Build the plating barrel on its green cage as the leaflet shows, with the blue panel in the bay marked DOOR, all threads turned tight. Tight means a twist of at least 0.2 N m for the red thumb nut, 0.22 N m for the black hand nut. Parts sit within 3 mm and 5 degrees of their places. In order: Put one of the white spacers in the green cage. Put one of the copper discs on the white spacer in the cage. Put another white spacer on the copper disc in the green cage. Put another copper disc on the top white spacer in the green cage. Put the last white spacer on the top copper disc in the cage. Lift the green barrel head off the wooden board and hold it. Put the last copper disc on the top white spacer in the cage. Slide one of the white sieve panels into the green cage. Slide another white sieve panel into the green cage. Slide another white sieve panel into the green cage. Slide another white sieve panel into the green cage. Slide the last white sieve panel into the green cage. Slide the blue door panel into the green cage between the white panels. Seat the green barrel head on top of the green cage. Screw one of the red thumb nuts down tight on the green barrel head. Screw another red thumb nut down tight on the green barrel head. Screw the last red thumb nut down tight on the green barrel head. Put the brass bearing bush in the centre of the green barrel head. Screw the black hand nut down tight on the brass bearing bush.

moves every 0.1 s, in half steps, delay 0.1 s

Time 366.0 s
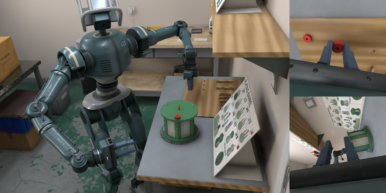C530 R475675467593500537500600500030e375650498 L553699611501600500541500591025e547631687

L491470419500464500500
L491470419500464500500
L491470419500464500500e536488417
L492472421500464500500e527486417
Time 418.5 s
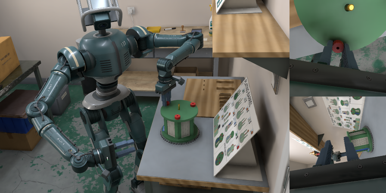C530 R475675467593500537500600500030e375650498 L514687555500600499420499440025e559627615

L504500498501608497500
L504500498501608497500
L504500498501606497500
L502500499501600497510e498494496
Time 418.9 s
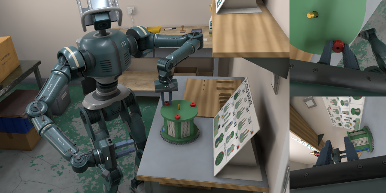C530 R475675467593500537500600500030e375650498 L514687555500600499402500518025e559628615

L502500499499562498500
L501500497499520498500
hold
L500500500499492498500
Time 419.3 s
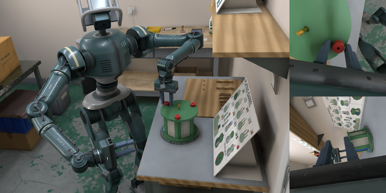C530 R475675467593500537500600500030e375650498 L514687555501600499410501544035e559627615

L500500500500454500500
L500500500500414500500
L500500500500396500500
L500500500498392501500e501498502
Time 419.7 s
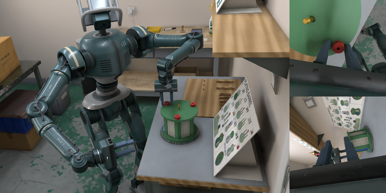C530 R475675467593500537500600500030e375650498 L514687555501600499400501502035e559627615

L500500500498392501500
L500500500500394500500
L500500500500392500500
L500500500498390501500e502496504
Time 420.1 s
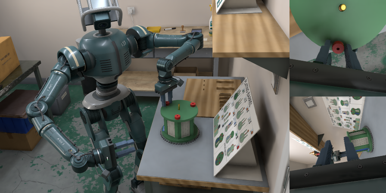C530 R475675467593500537500600500030e375650498 L514687555501600499430500428035e559627615

L500500500498392501500
L500500500498394501500
L500500500498394501500
L500500500500394500500
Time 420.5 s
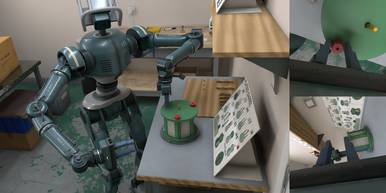C530 R475675467593500537500600500030e375650498 L514687555501600499506499400035e559627615

L500500500500392500500e499492498
L500500500498392501500
L500498500498392501500
L500500500500392500500
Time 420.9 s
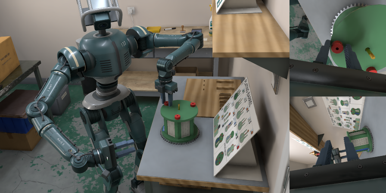C530 R475675467593500537500600500030e375650498 L514687555501600499577498436035e559627615

L500500500500392500500
L500500500498392501500
L500500500498392501500e501498502
L500500500500392500500
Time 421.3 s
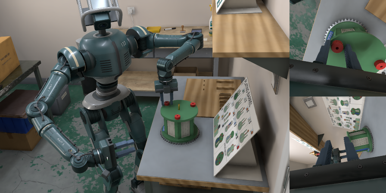C530 R475675467593500537500600500030e375650498 L514687555501600499599499513035e559627615

L500500500500392500500
L500500500498392501500
L500500500498392501500e501498502
L500500500500392500500
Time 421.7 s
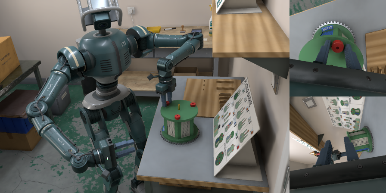C530 R475675467593500537500600500030e375650498 L514686555501600499558501582035e559628615

L500500500500392500500
L500500500500392500500e500498500
L500500500498392501500
L500500500498400501500
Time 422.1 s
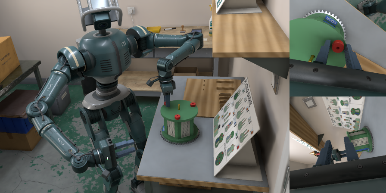C530 R475676467593500537500600500030e375650498 L514687555501600499479501598035e559627615

L500500500500438500500
hold
L500500500500496500500
L500500500500500500466
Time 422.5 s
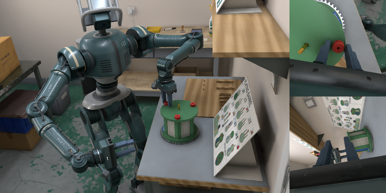C530 R475675467593500537500600500030e375650498 L514687555501600499444502583035e559627615

hold
hold
hold
L500500500500508500500
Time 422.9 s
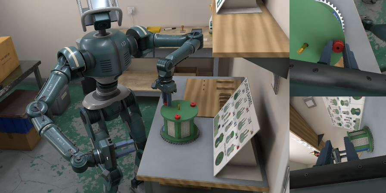C530 R475675467593500537500600500030e375650498 L514687555501600499444501583025e559627615

L500500500500546500500
L500500500500586500500e501496502
L500500500500604500500
L500500500502606499500
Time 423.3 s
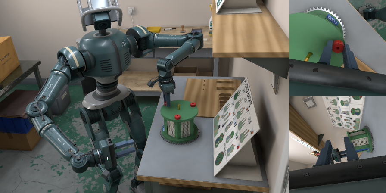C530 R475675467593500537500600500030e375650498 L514687555501600499485501599025e559627615

L500500500502608499500
L500500500502608499500
L501500502502608499500e500496500
L501500502502610499500
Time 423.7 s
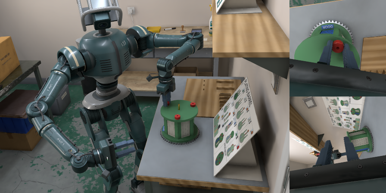C530 R475675467593500537500600500030e375650498 L514687554501600499563501578025e559628615

L501500502501606497500
L501500502501608497500
L501500502502608499500
L501500502502608499500e500494500
